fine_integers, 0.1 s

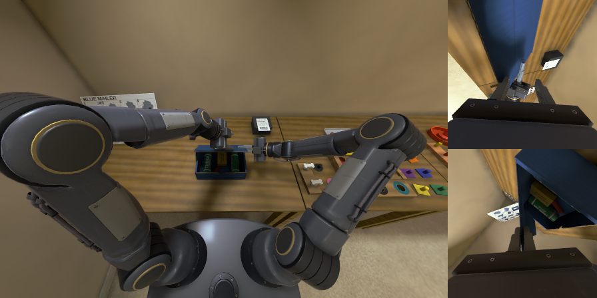R 497 -86 175, 31 88 -36, -70 -4 -71, 6. L 460 -30 281, 34 -50 -80, 92 -1 40, 54. Base. Head 0 53. Camera 47 -2 773, 60 0 -80, 0 -100 0
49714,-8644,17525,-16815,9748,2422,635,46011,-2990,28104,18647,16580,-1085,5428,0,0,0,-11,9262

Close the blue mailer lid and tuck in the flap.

49764,-8726,17430,-16765,9778,2465,0,44450,-3589,26493,18668,16616,-1107,5428,-10,-9,-4,-7,9262
